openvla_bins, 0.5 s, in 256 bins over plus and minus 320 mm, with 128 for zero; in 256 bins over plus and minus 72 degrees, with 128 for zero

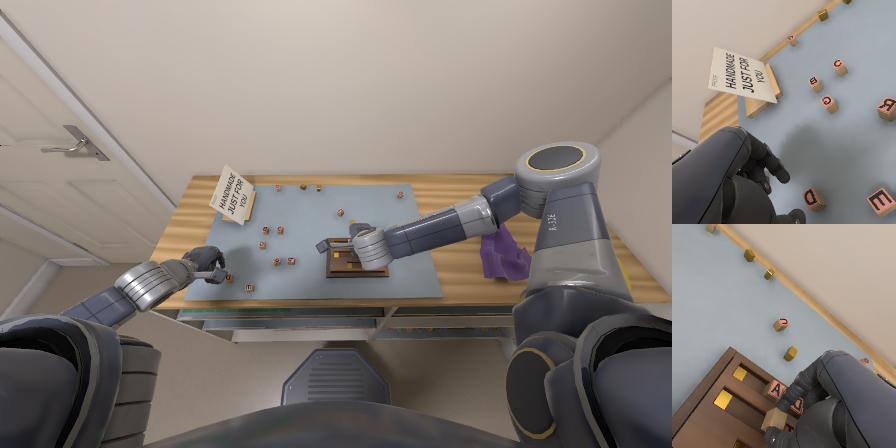R 57 76 677, 0 58 82, -1 -82 58, 7, tips 15 31 124, 16 61 125, 6 45 63, -10 43 56, -22 42 51. L -325 136 629, 0 58 81, 9 81 -58, 16, tips 16 -25 124, 15 -69 125, 7 -43 74, -10 -40 66, -21 -39 59. Base. Head 0 54. Camera 663, 0 -58 -82

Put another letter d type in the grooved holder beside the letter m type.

129 129 129 128 129 128 0 128 128 128 128 128 128 128 128 128 128 128 128 128 128 128 128 128 128 128 128 128 42 128 128 128 128 128 128 128 128 128 128 128 128 128 128 128 128 128 128 128 128
